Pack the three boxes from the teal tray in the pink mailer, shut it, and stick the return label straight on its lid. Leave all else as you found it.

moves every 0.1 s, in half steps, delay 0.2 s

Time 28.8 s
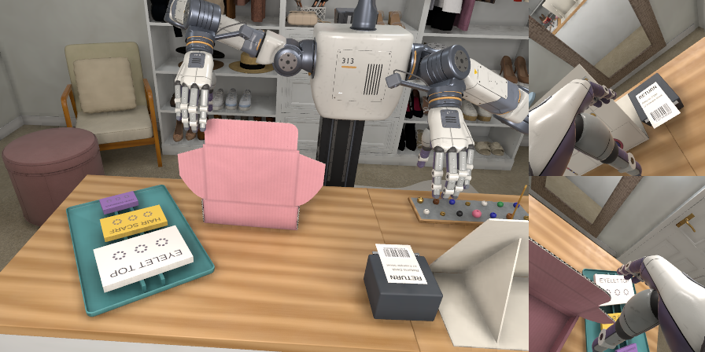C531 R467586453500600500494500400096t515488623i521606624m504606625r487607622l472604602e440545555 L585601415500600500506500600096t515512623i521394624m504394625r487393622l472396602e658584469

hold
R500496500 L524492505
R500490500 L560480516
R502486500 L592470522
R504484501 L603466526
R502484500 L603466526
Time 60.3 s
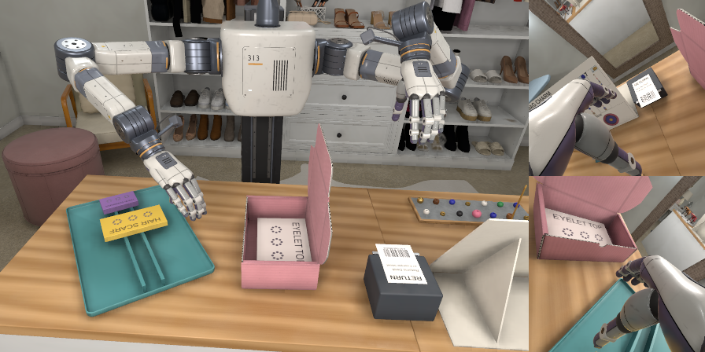C531 R452636437513599495574487434094t515493624i521601625m504602625r488602621l472601604e373571511 L577585440500600500492500600096t515512623i521394624m504394625r487393622l472396602e628580512

R386508519508540513500
R395508518509536511500
R430504511505524509500
R471502504
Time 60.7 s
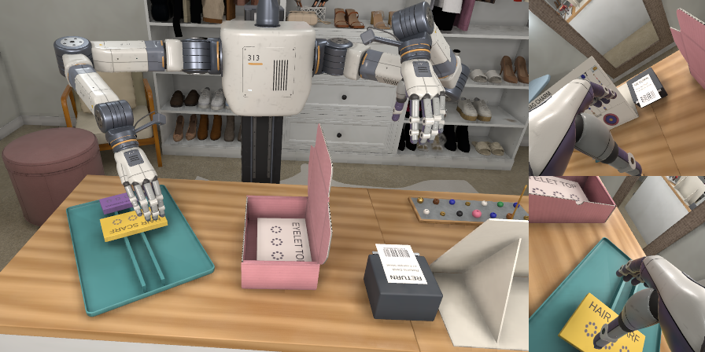C531 R430638441504600498555496416094t515493624i521601625m504602625r488602621l472601604e366573526 L577585440500600500492500600096t515512623i521394624m504394625r487393622l472396602e628580512

R496500499
hold
hold
R500518498
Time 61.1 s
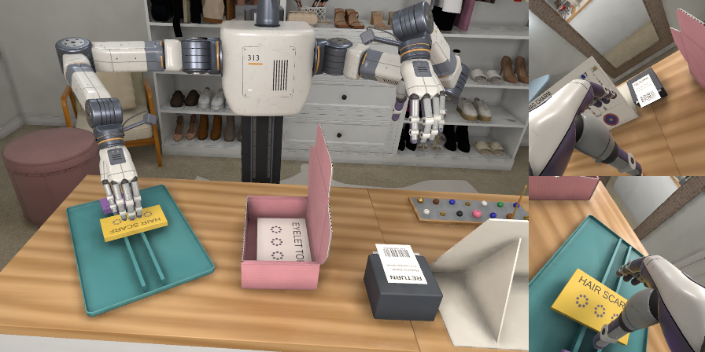C531 R421638442500600500545500411094t515493624i521601625m504602625r488602621l472601604e365575531 L577585440500600500492500600096t515512623i521394624m504394625r487393622l472396602e628580512

R501536496
R501546496
R501542496
R500536498
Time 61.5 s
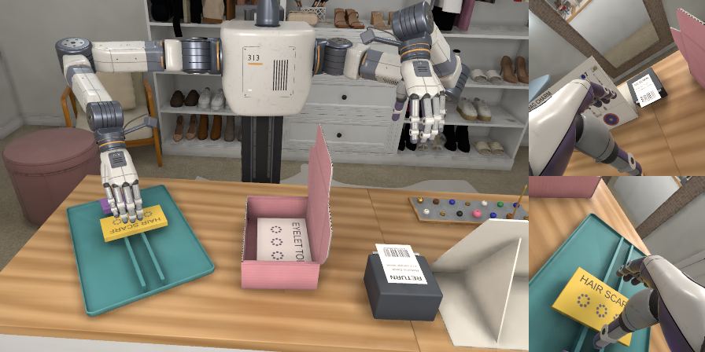C531 R421641442500600500546500411094t515493624i521601625m504602625r488602621l472601604e365575530 L577584440500600500492500600096t515512623i521394624m504394625r487393622l472396602e628580512

R500530500t500500501
R500528500
R500524500
R500516500
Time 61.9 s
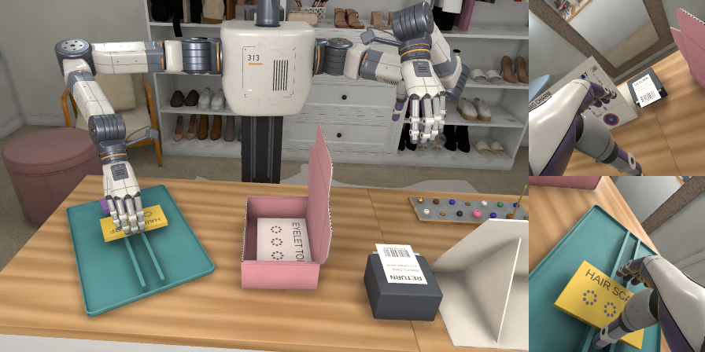C531 R421648441500600500546500411094t515493624i521601625m504602625r488602621l472601604e366576528 L577585440500600500492500600096t515512623i521394624m504394625r487393622l472396602e628580512

R500506500
hold
hold
hold
Rt500511500i500487501m500489500r500488500l500492504
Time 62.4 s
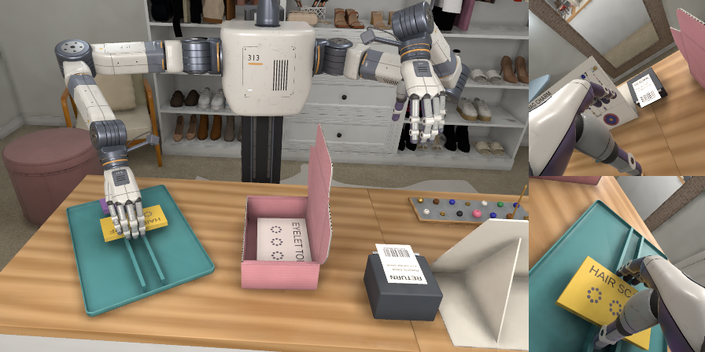C531 R421652441500600500546500411094t515493624i521601625m504602625r488602621l472601604e366576527 L577585440500600500492500600096t515512623i521394624m504394625r487393622l472396602e628580512

Ri500487500
Ri500488500m500489500r500489500l500491504
Rt500501500i500501500m500495500r500499500
Rt500503501i500499501m500501500l500496501
Rt500511501i500496500m500500499r500499500
